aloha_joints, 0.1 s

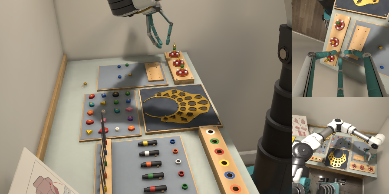R joints -54 61 -120 103 91 88 76, -466 -320 115, 12 26 -96, -37 -89 -28, 27, tips 0 -20 200, 17 10 200, -17 10 200. Torso joints 435. Base. Camera 787 -716 658, -83 21 -53, 27 96 -4
[-0.937, 1.068, -2.098, 1.792, 1.582, 1.542, 1.326, 0.15, 0.000, -0.020, 0.200, 0.017, 0.010, 0.200, -0.017, 0.010, 0.200, 0.435, 0.000, 0.000, 0.000]

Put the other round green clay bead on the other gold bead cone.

[-0.928, 1.079, -2.085, 1.708, 1.718, 1.534, 1.358, 0.16, 0.000, -0.020, 0.200, 0.017, 0.011, 0.200, -0.017, 0.010, 0.200, 0.434, 0.000, 0.000, 0.000]
